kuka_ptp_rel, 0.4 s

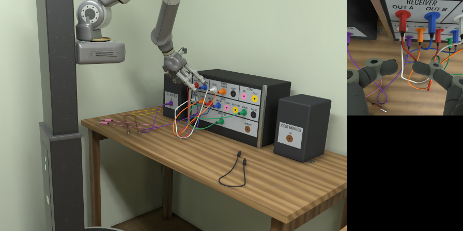R joints 34 49 46 138 50 -43 41, 536 94 244, 51 10 -85, 21 -98 1, 24, tips 0 -24 158, 30 124 157, 0 22 160, -30 121 160. Torso joints 988. Camera -419 -1528 599, 47 84 -27, 88 -48 3

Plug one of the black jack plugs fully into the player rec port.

PTP_REL {A1 3.27, A2 -8.55, A3 -6.96, A4 0.96, A5 3.51, A6 16.33, A7 -15.34}
GRIP(21.7)
